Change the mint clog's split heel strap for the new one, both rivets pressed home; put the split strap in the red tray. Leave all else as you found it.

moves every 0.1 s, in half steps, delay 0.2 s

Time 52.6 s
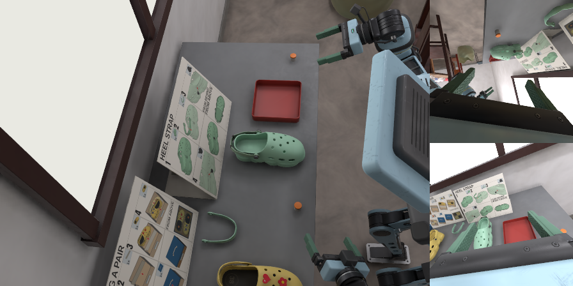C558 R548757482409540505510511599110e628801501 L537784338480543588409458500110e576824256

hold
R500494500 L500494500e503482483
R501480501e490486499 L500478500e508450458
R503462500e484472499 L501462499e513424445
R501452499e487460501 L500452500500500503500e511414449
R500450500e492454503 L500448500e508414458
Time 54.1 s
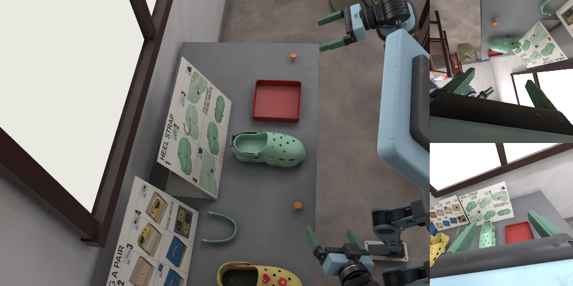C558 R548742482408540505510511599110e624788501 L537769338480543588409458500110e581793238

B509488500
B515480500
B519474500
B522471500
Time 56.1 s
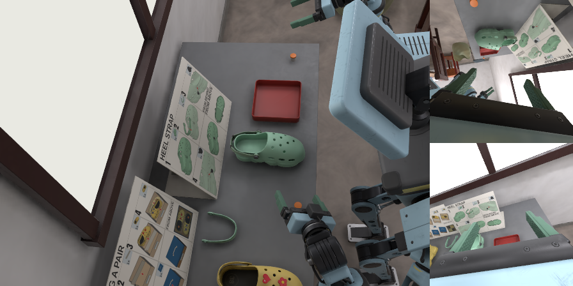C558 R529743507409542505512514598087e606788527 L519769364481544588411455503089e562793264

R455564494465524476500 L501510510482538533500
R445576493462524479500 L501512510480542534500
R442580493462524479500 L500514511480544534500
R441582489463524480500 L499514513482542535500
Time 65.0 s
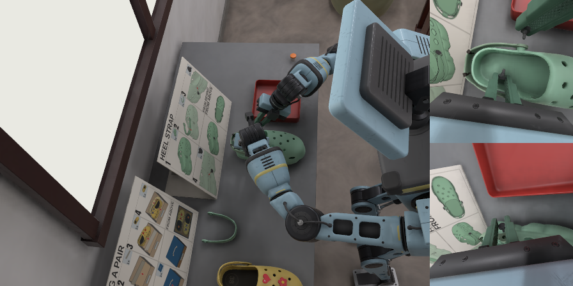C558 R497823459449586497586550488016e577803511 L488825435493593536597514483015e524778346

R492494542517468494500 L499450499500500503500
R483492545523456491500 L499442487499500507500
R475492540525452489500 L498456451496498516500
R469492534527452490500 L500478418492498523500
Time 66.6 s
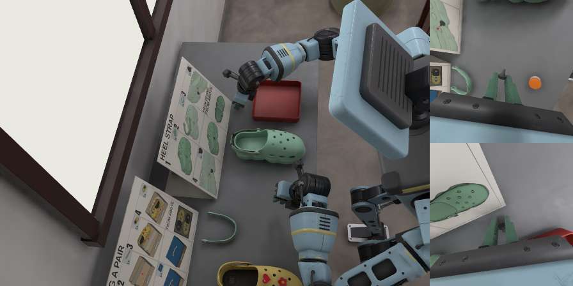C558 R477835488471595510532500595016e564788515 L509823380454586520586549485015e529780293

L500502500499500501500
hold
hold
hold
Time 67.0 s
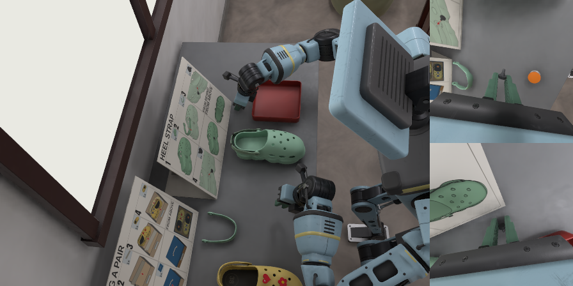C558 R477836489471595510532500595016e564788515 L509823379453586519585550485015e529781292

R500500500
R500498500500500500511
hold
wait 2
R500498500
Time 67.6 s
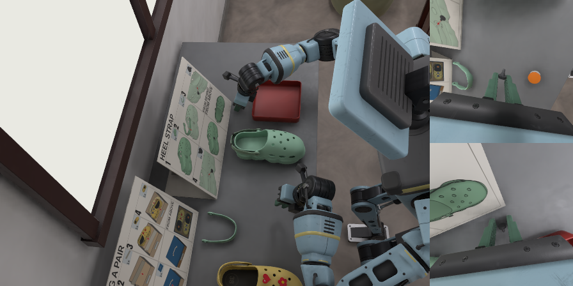C558 R477836488471595510532500595027e564788515 L509823380453586519585550485015e529781292

R500484500
R499468499500498500483
R497454489503482497500
R497448475504464493500
R496450465504452490500
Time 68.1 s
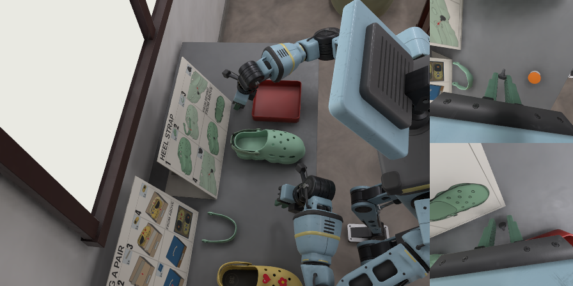C558 R477831488471595510530499596011e563786515 L509823380453586519585550485015e529781292

R493458456506448489500
R491464446506446489500
R491466441506446489500
R491468438507446490500
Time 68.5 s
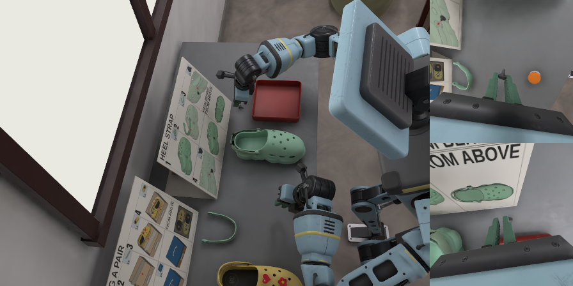C558 R476820479475597503492495600009e557781512 L509823380453586519585550485015e529781292

R491470435507444490500
R490474434506444489500
R490478434504446490500
R491482435504446490500
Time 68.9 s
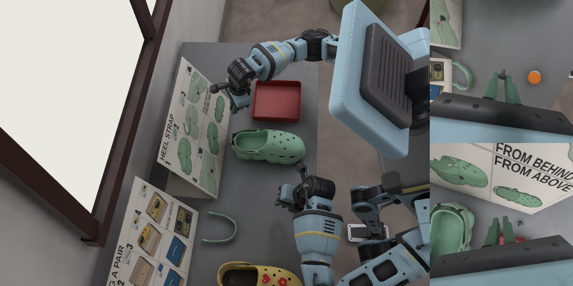C558 R474813465482598499451492587009e547778505 L509823380453586519585550485015e529781292

R491484438506446489500
R490490442507446490500
R491496446507446490500
R494506455506444489500
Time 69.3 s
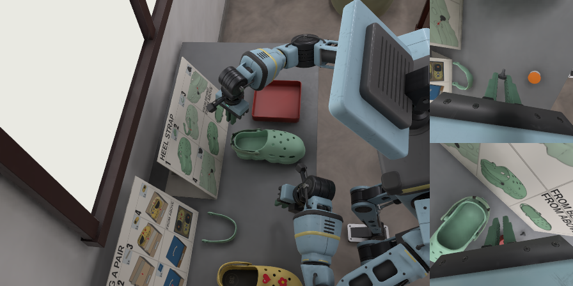C558 R472809451491600497419494559009e538774495 L509823380453586519585550485015e529781292

R497514463504448490500
R499520476504462493500
R499522487503476497500
R499514496501488499500
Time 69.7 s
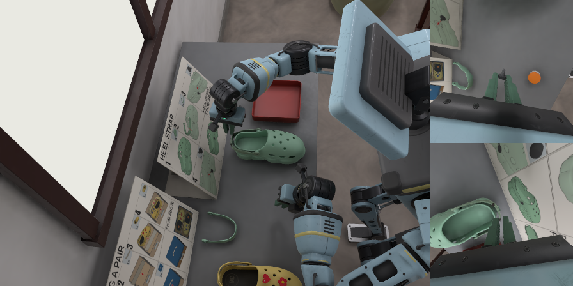C558 R471811442499600499402499522009e533773487 L509823380453586519585550485015e529781292

hold
hold
hold
R500508500
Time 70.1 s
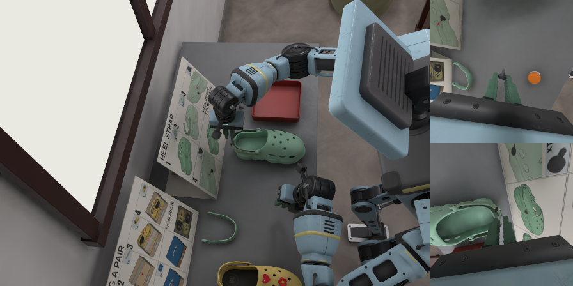C558 R471814441500600500401500514009e533773486 L509823380453586519585550485015e529781292

R503518500499498501500
R504522499497496500500
R501520499499496499500
R499514499
R497506500
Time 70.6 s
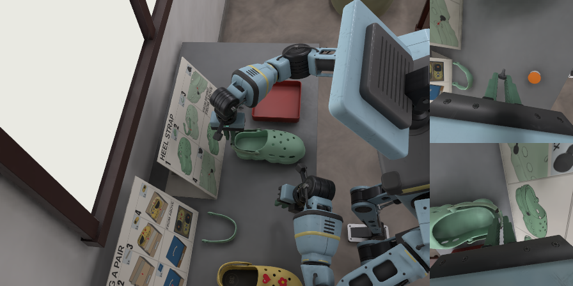C558 R471817441500600499401500512009e534775487 L509823380453586519585550485015e529781292

R496502501
R496500501
R497502500
R497504500
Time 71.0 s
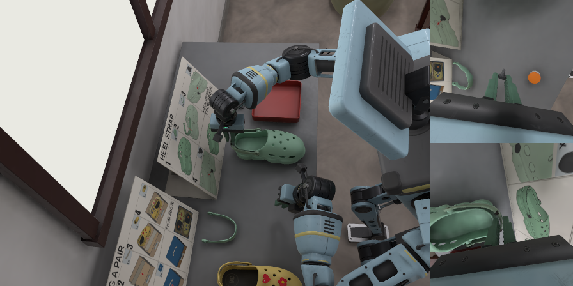C558 R471818441500600499401500512009e533775486 L509823380453586519585550485015e529781292

R500506500
R500508500
hold
hold
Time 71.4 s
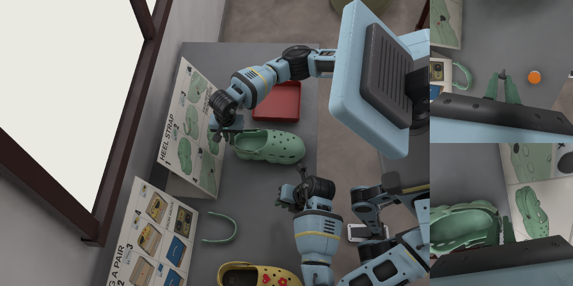C558 R470819441500600499401500512009e533775486 L509823380453586519585550485015e529781292

R500500500500500500497
hold
hold
hold
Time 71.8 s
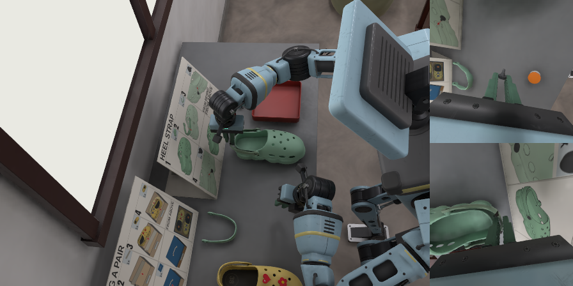C558 R470820441500600499401500512005e533776486 L509823380453586519585550485015e529781292

hold
R500500500500500500496
hold
hold
R496494501500500500509
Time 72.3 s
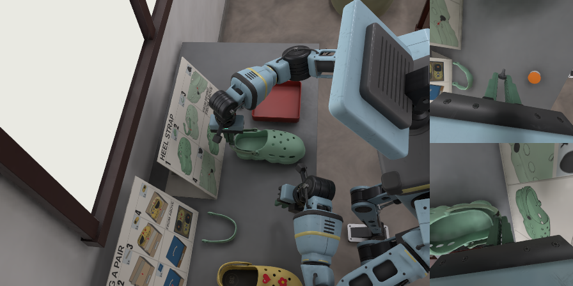C558 R470820441500600499401500512004e533776486 L509823380453586519585550485015e529781292

R490484501
R489466503
R493450510497498500500
R499444535493490499500
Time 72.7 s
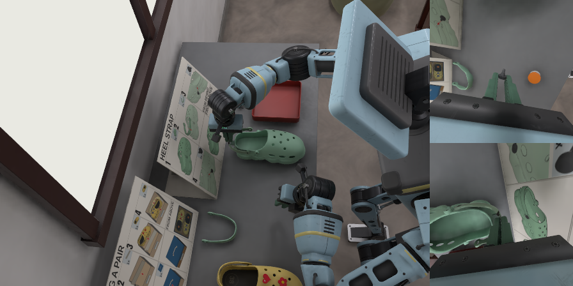C558 R469817441501600499401501512004e532773485 L509823380453586519585550485015e529781292

R503448562489484497500
R521468575490482496500
R541490578494480497500
R558508572499480499500
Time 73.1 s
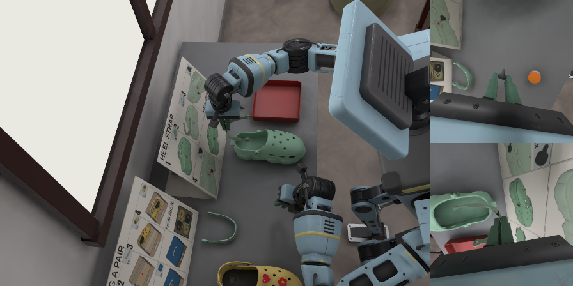C558 R469806451502600493400502503004e536769494 L509823380453586519585550485015e529781292

R569518564499482499500
R575522558501484499500
R576524556503484500500
R574528554503482500500
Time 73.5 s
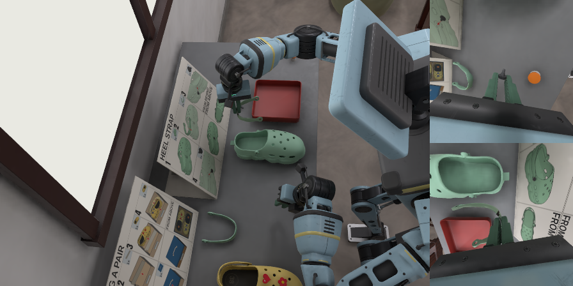C558 R483808466503600492401502489004e549771510 L509823380453586519585550485015e529781292

R572532555503482500500
R568538556506480503500
R561542555507478504500
R542540540508482503500
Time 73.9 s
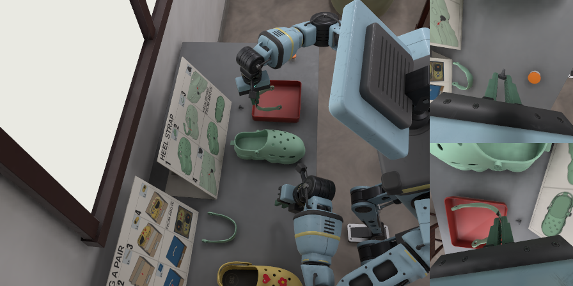C558 R499815479502600495403501475004e566771522 L509823380453586519585550485015e529781292

R521532524506488503500
R509518511 L499500499
R503506503
hold
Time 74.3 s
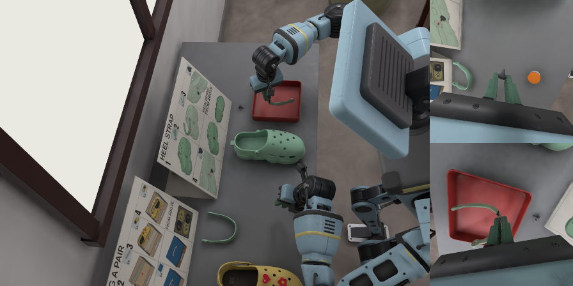C558 R507823486500600500407500464004e574771527 L509823380453586519585550485015e529781292

hold
R494520494500500503500
R490540490
R491540492500500503500
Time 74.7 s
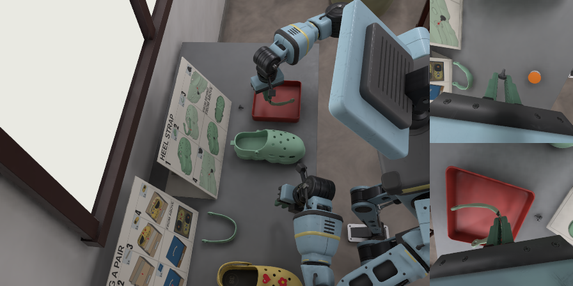C558 R506825486499600500407499464004e574772526 L509823379453586519585550485015e529780292

R496528496500500503512
R499516499
hold
R500500500
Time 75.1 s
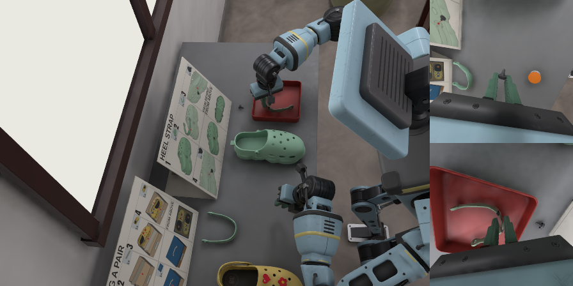C558 R505832485498600500407498464016e573774525 L509823379453586519585550485015e529780292

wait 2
R500484500
R499466496499500501504
R490450479497504503500
R480442458496510501500
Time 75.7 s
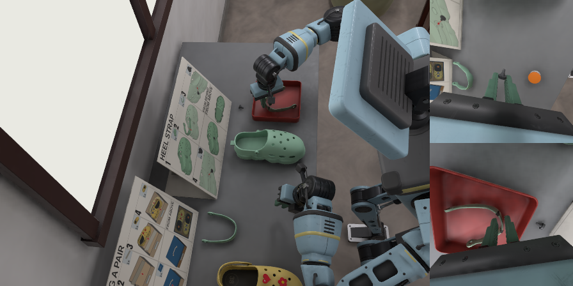C558 R505829485497600500407498464016e573773526 L509823380453586519585550485015e529780292

R469446432494512500500
R459456417493512501500
R456466408492514500500 L500500500
R457474407493514499500
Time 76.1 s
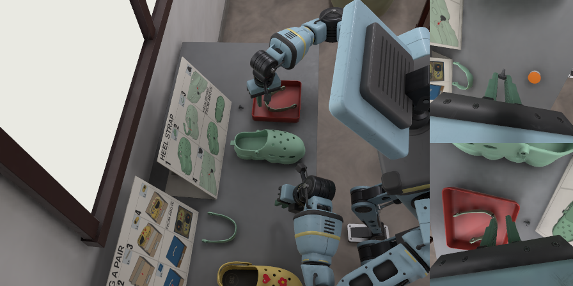C558 R500817473496600497405495471020e562774520 L509823379453586519585550485015e529780292

R457480401494512500500
R460484401493510501500
R463490398493510501500
R466496398493512501500
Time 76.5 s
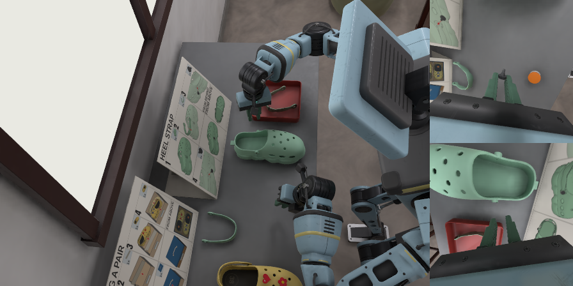C558 R491812452496600492402495480020e547776506 L509823380453586519585550485015e529780292

R470500397494512500500
R474504395493512499500
R476508397492512500500
R477510395493510501500
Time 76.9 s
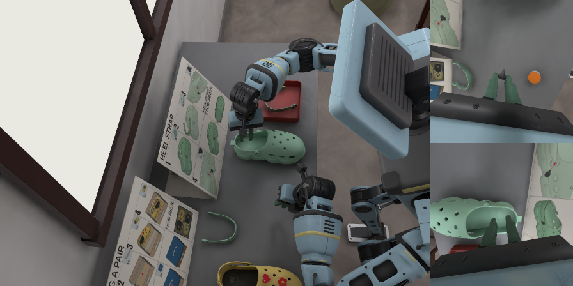C558 R484811429496599488401495489020e536778489 L509823380453586519585550485015e529780292

R480514395493510501500
R483516395492512500500
R483520395492512500500
R484522397492512500500
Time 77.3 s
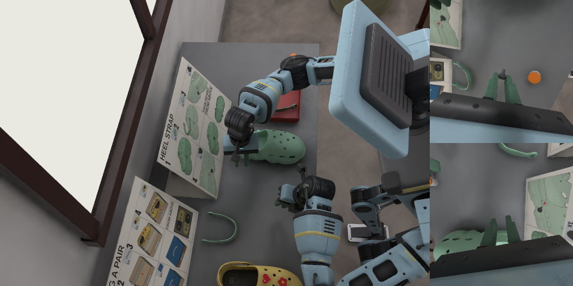C558 R479814406495598483400495498020e529779472 L509823379453586519585550485015e529780292

R484524397490512499500
R484524397490514499500
R484528397490516499500
R483532404489516497500
